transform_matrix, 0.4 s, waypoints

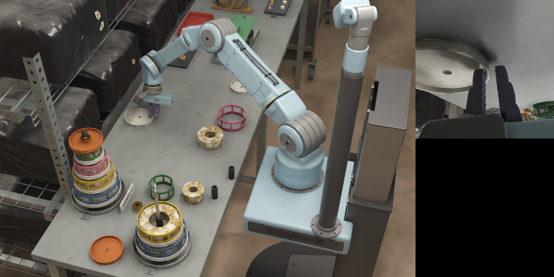R 634 -181 25, -1 32 -95, -100 0 1, 13. Base. Camera -85 1289 1382, 24 -70 -68, -95 -30 -3
matrix: -0.004 -1.000 -0.005 0.634 -0.949 0.002 0.315 -0.181 -0.315 0.006 -0.949 0.025; gripper: 0.013
base: 0.000 0.000 0.000

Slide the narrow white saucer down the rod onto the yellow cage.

matrix: -0.003 -1.000 -0.004 0.632 -0.949 0.002 0.314 -0.181 -0.314 0.005 -0.949 0.020
